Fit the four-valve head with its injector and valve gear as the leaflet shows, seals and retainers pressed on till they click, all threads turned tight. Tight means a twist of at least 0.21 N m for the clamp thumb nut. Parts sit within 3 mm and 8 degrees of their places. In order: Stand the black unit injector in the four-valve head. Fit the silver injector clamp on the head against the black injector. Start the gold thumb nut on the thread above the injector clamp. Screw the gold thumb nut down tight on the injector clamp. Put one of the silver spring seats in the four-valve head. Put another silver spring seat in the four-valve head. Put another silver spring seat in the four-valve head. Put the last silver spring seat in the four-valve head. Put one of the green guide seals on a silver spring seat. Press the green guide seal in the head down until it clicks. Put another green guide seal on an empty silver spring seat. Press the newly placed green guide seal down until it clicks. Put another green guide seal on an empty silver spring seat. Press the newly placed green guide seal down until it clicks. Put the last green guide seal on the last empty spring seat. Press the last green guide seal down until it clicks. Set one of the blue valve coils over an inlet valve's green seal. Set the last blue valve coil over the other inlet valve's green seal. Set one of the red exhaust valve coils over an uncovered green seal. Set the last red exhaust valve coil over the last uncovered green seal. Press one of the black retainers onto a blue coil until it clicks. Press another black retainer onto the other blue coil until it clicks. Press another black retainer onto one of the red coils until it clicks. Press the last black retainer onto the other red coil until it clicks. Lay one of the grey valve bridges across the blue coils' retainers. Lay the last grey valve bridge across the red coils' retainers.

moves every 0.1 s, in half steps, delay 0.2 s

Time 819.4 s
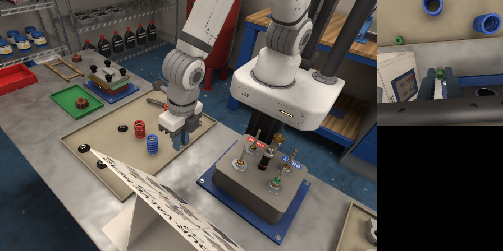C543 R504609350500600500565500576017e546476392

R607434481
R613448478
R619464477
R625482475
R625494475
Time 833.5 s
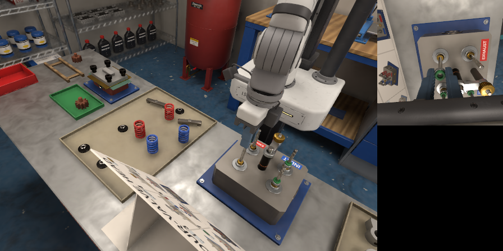C543 R540597340501600499565500576017e566469396

R500520500
R500512500
hold
hold
R500512500
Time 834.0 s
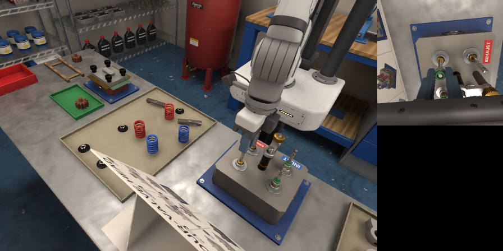C543 R540601340501600500565500576017e565470393

R500526500
R500544500
R500554500
R500548500
R501534502500500500510
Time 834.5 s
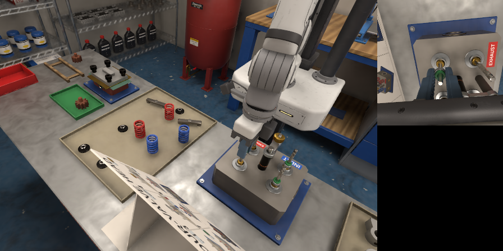C543 R540609340501600500565500576017e562473387

R501516502500500500509
hold
hold
R500498500
R500492500
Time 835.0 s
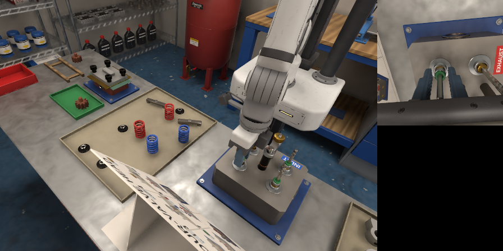C543 R540614340501600500565499576026e560476384

R500484500
R500480500
R500480500501500502500
R500488500
hold
